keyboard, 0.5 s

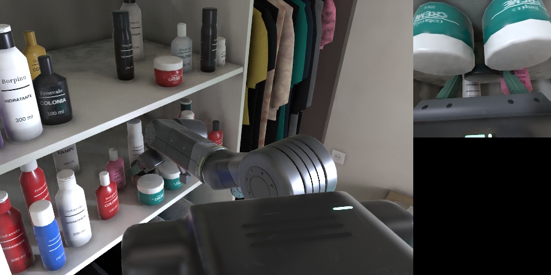R -157 556 803, -56 70 44, -62 0 -79, 78. Camera 1796, 2 50 87, 100 -3 0

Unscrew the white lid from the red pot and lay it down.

> d22 r44 s18 i4 j6
